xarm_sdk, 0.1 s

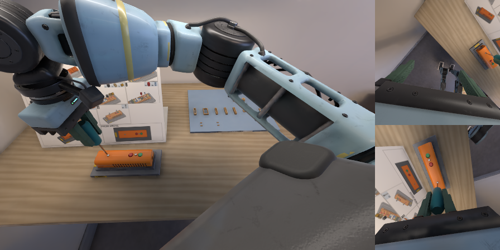R 515 30 147, 1 0 -100, -78 62 0, 25. L 469 288 265, 0 0 -100, 0 -100 0, 110. Base. Head -34 48. Camera 219 -45 411, 55 -38 -74, -56 -83 0
right.set_servo_cartesian([514.6, 29.8, 146.5, -179.8, 0.2, -128.6])
right.set_gripper_position(190)
left.set_servo_cartesian([468.9, 288.3, 265.4, 180.0, 0.0, 0.0])
left.set_gripper_position(850)
base.move(0.0, 0.0, 0.0)
head.move(-34.3, 48.1)

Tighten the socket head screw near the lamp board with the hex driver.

right.set_servo_cartesian([514.6, 29.8, 145.5, -179.8, 0.2, -123.6])
right.set_gripper_position(3)
left.set_servo_cartesian([468.9, 288.5, 265.0, 180.0, 0.0, 0.0])
base.move(0.1, 0.0, 0.0)
